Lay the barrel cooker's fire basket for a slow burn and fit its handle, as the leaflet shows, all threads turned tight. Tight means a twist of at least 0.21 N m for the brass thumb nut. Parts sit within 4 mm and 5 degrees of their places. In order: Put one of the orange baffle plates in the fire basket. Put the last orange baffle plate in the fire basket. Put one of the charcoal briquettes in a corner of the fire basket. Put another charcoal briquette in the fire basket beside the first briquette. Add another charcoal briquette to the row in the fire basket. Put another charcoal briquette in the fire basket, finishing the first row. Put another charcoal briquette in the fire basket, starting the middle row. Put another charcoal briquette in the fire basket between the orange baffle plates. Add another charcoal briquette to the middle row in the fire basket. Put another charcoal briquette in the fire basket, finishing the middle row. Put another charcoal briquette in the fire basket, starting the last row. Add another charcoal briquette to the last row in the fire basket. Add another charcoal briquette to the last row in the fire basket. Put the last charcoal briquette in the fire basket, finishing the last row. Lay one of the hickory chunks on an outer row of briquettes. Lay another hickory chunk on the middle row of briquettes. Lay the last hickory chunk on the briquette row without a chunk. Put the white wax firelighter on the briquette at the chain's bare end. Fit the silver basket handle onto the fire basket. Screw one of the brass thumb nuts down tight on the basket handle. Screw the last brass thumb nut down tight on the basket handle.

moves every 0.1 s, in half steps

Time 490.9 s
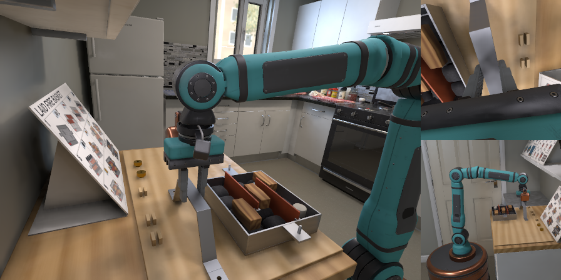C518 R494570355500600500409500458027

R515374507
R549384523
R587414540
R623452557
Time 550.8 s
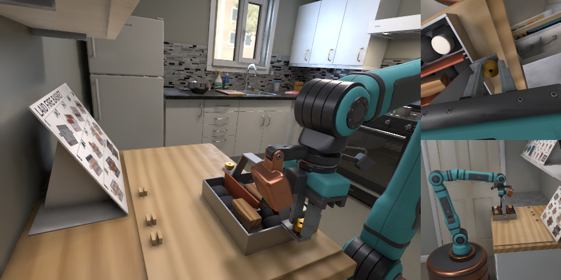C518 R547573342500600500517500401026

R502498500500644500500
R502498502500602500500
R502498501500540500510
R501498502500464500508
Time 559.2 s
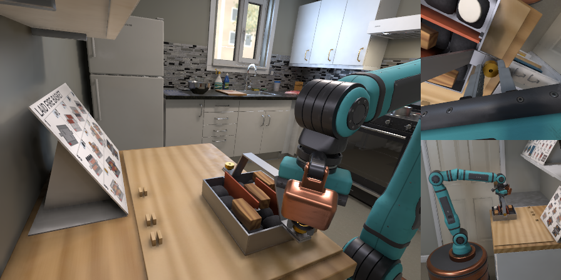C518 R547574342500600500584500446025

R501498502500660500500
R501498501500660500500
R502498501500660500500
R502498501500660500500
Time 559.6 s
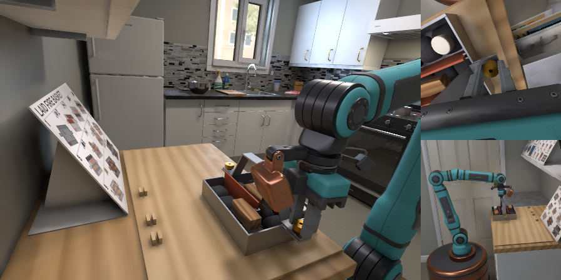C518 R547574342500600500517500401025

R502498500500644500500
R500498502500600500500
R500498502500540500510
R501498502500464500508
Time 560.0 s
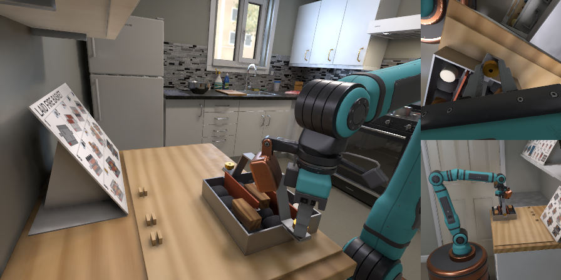C518 R547574342500600500458500409035

R503498501500404500500
R502498499500366500500
R502498499500348500500
R502498500500342500500
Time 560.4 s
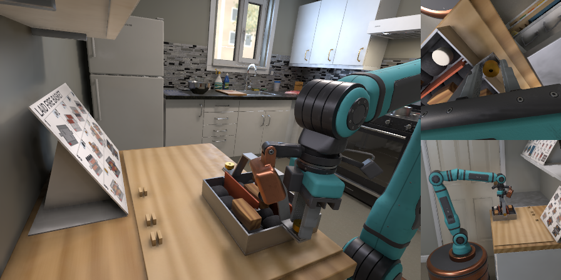C518 R547574342500600500511500401033

R502498500500340500500
R502498501500340500500
R502498501500340500500
R501498501500340500500
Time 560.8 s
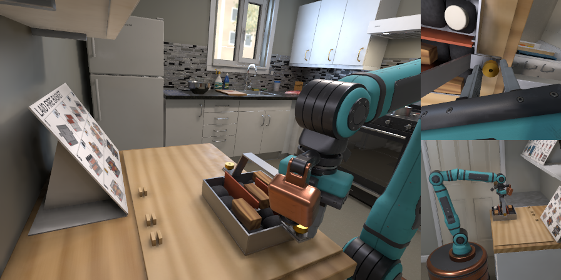C518 R547574342500600500581500441033

R501498502500340500500
R501498502500340500500
R502498502500340500500
R502498500500340500500
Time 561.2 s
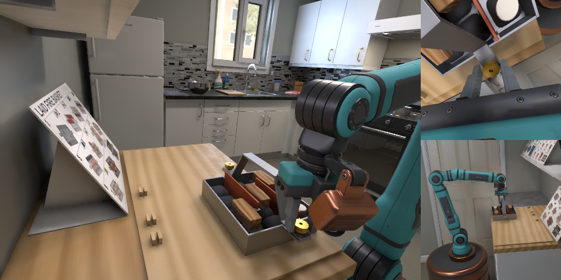C518 R547574342499600500599501510033

R502498500500340498500
R502498501501340498500
R502498501501340498500
R501498501500340500500
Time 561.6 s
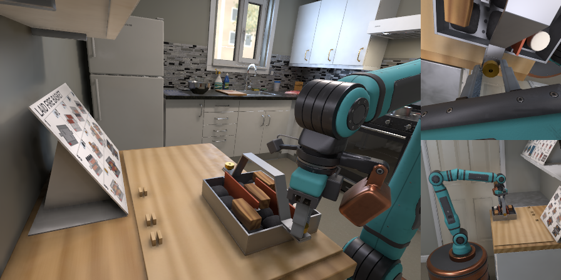C518 R547574342500600500551500586033

R501498502500340500500
R500498500500362500500
R502498500500404500500
hold
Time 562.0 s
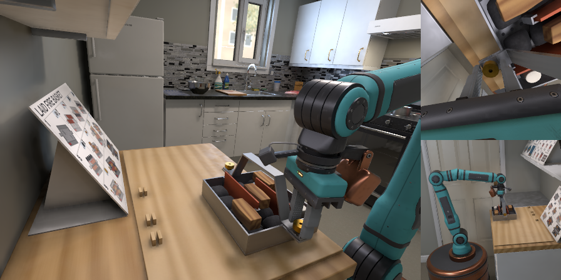C518 R547574342500600500485500599033

hold
hold
hold
hold
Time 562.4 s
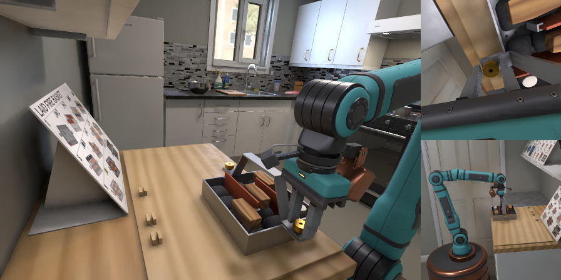C518 R547574342500600500470500596033

R502498501500546500479
R502498501500592500500
R502498501500632500500
R502498500500650500500
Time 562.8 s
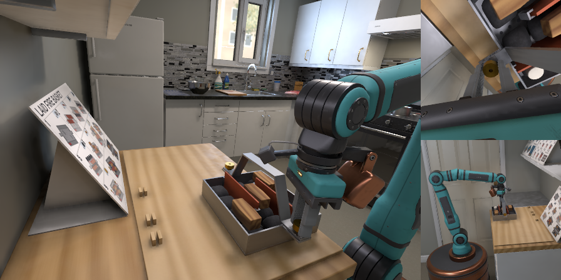C518 R547574342500600500494500600026

R500498502500658500500
R500498502500660500500
R501498502500660500500
R501498502500660500500
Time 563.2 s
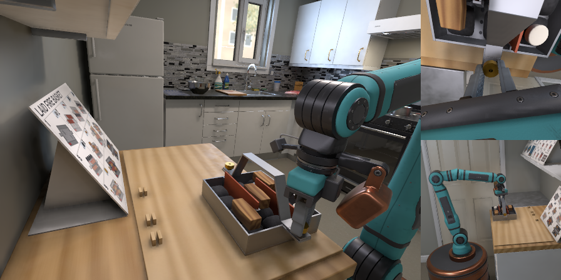C518 R547574342500600500576500566025

R502498501500660500500
R502498501500660500500
R502498501500660500500
R502498500500660500500
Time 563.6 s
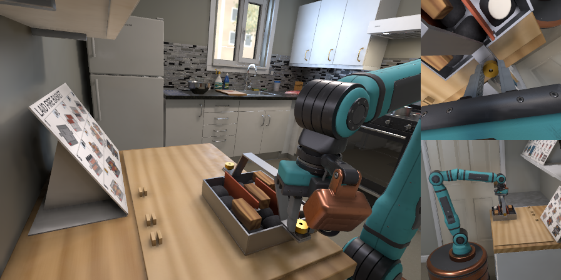C518 R547574342500600500599500489025

R502498502500660500500
R501498502500660500500
R501498502500660500500
R501498501500660500500
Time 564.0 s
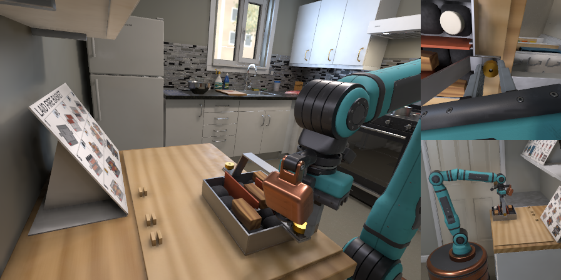C518 R547574342500600500559500419025

R502498501500660500500
R502498501500660500500
R502498500500650500500
R502498502500610500500
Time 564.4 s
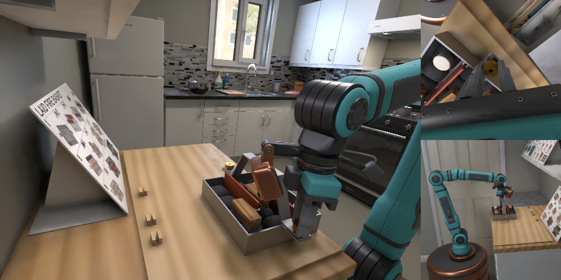C518 R547574342500600500480500402025

R502498502500554500510
R501498502500478500508
R501498502500414500500
R500498500500372500500
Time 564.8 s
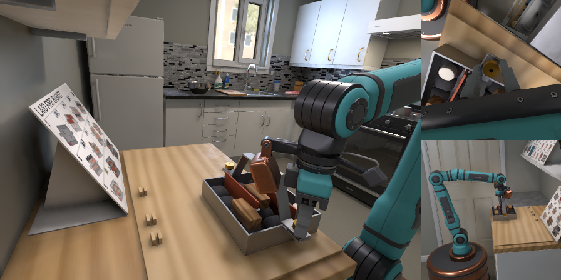C518 R547574342500600500464500407033

R502498499500350500500
R502498500500344500500
R502498500500340500500
R502498501500340500500
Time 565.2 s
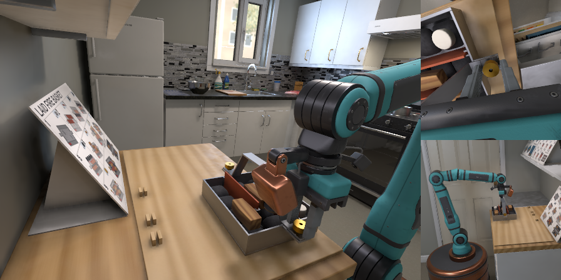C518 R547574342500600500547500412033

R502498501500340500500
R502498501500340500500
R501498502500340500500
R501498502500340500500
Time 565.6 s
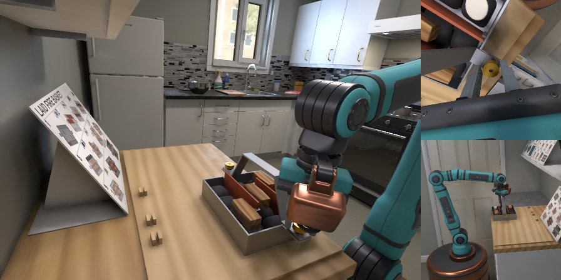C518 R547574342500600501594500465033

R502498501500340500500
R502498500500340500500
R502498500500340500500
R502498501501340498500
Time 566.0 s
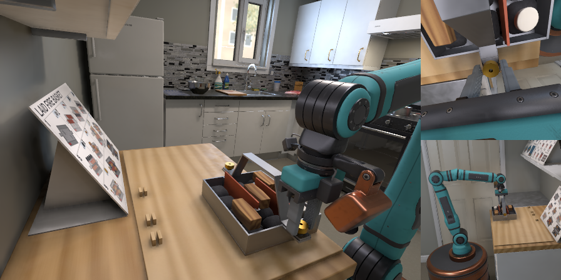C518 R547574342499600500584500555033

R502498501501340498500
R501498501501340499500
R501498502500340500500
R502498499500354500500
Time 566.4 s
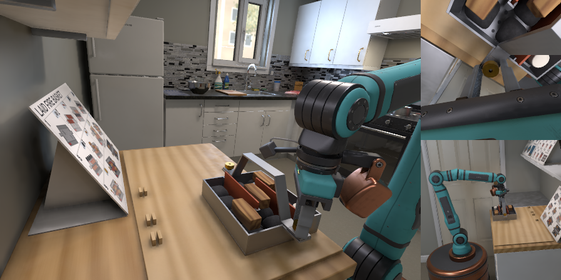C518 R547574342500600500516500599033

R502498500500396500500
R502498500500454500479
R502498500500530500500
R502498500500592500500
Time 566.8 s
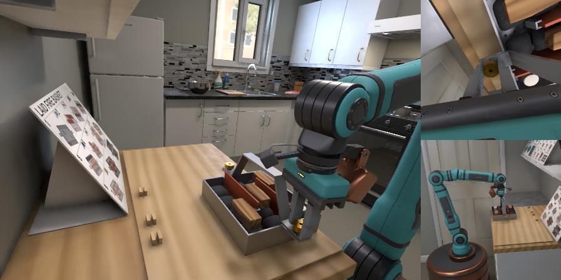C518 R547574342500600500478500597026

R502498500500632500500
R502498500500650500500
R502498502500656500500
R502498501500658500500
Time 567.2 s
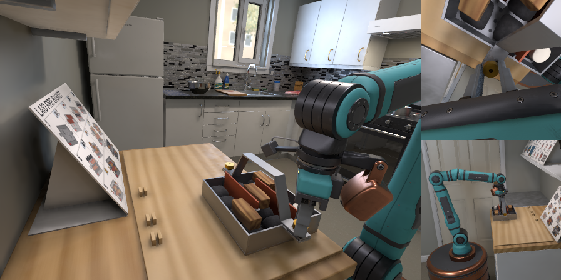C518 R547574342500600500537500593026

R501498502500660500500
R501498502500660500500
R502498501500660500500
R502498501500660500500
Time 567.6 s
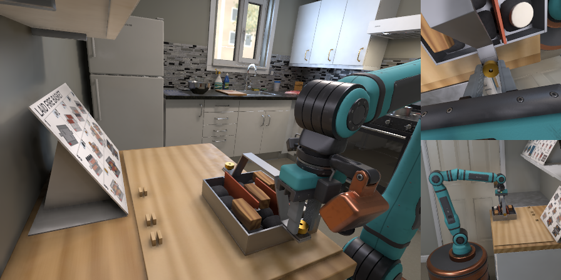C518 R547574342500600500597500526026

R502498501500660500500
R502498500500660500500
R500498500500660500500
R500498500498660501500
